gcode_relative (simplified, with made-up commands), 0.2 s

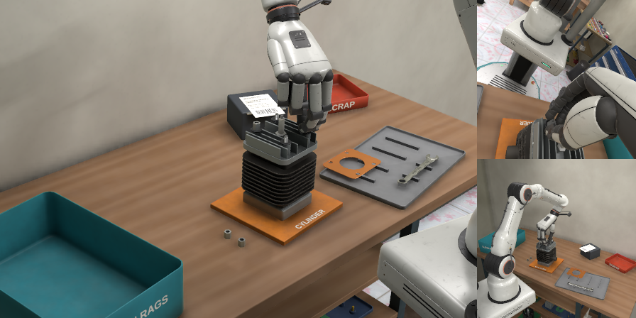R 482 141 207, 0 0 -100, -99 12 0, 6, tips 21 53 177, 33 80 178, 9 80 178, -14 57 94, -30 55 85. Base. Camera -660 964 904, 75 -44 -49, -49 -87 2

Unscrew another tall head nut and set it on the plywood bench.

G91 G1 X0.3 Y-0.1 Z-1.8 A0.0 B0.1 C-0.6 S1.2
M100 (thumb) 0.1 1.1 -0.3
M100 (index) 0.1 -2.7 0.1
M100 (middle) -0.5 1.0 0.1
